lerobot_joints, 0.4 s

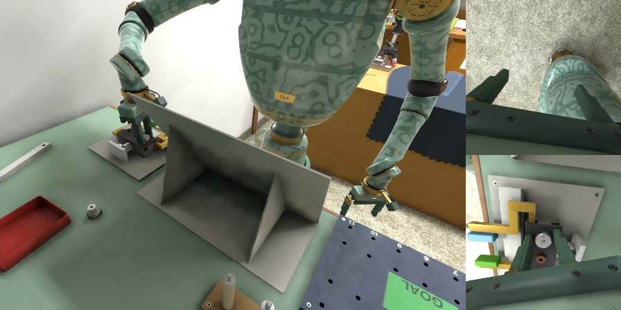R joints 38 62 -55 110 91 -97 150, 383 -338 864, 0 0 -100, 98 20 0, 34. L joints -33 25 -12 87 30 -52 57, 79 334 587, 0 0 -100, 51 -86 0, 110. Torso joints 382. Base. Camera 812 156 1277, -72 -34 -61, -45 89 4
{"right_j1.pos": 37.5, "right_j2.pos": 62.4, "right_j3.pos": -55.2, "right_j4.pos": 109.9, "right_j5.pos": 90.8, "right_j6.pos": -97.1, "right_j7.pos": 150.0, "right_grip.pos": 31, "left_j1.pos": -32.8, "left_j2.pos": 24.7, "left_j3.pos": -11.7, "left_j4.pos": 86.5, "left_j5.pos": 30.0, "left_j6.pos": -52.0, "left_j7.pos": 57.4, "left_grip.pos": 100, "t1.pos": 382.3, "forward.pos": 0.0, "left.pos": 0.0, "turn_left.pos": 0.0}

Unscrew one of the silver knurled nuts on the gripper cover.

{"right_j1.pos": 36.8, "right_j2.pos": 62.5, "right_j3.pos": -54.4, "right_j4.pos": 110.1, "right_j5.pos": 90.9, "right_j6.pos": -97.2, "right_j7.pos": 109.3, "right_grip.pos": 0, "left_j1.pos": -32.8, "left_j2.pos": 24.7, "left_j3.pos": -11.8, "left_j4.pos": 86.4, "left_j5.pos": 30.0, "left_j6.pos": -51.9, "left_j7.pos": 57.4, "left_grip.pos": 100, "t1.pos": 382.6, "forward.pos": 0.0, "left.pos": 0.0, "turn_left.pos": 0.0}
